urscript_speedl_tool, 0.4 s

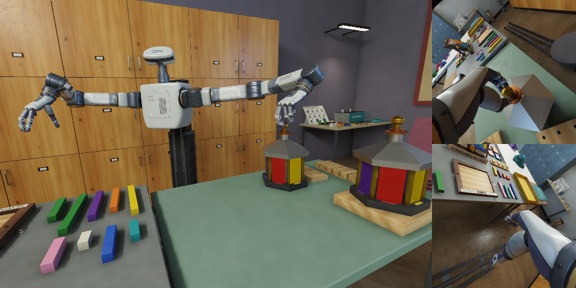R -765 86 889, 0 100 0, -35 0 -94, 96, tips 15 -12 123, 21 106 124, 4 106 125, -13 107 122, -28 104 102. L 292 106 857, -1 100 0, 96 1 28, 20, tips 21 -32 124, 23 -69 125, 5 -64 125, -10 -43 56, -22 -41 51. Base. Camera 368, -1 21 98, 100 4 0

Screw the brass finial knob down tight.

speedl(in_tool([0.000, 0.000, 0.000, 0.00, 0.00, 0.00]), a=5) # right
rq_move(0) # right
set_thumb([0.000, 0.000, 0.000]) # right
set_index([0.000, 0.000, 0.000]) # right
set_middle([0.000, 0.000, 0.000]) # right
set_ring([0.000, 0.000, 0.000]) # right
set_little([0.000, 0.000, 0.000]) # right
speedl(in_tool([0.000, 0.000, 0.000, 0.00, 0.00, 0.00]), a=5) # left
rq_move(182) # left
set_thumb([0.019, 0.072, 0.024]) # left
set_index([0.004, -0.047, 0.010]) # left
set_middle([-0.001, -0.036, 0.010]) # left
set_ring([0.000, 0.000, 0.000]) # left
set_little([0.000, 0.000, 0.000]) # left
set_base([0.000, 0.000, 0.000])
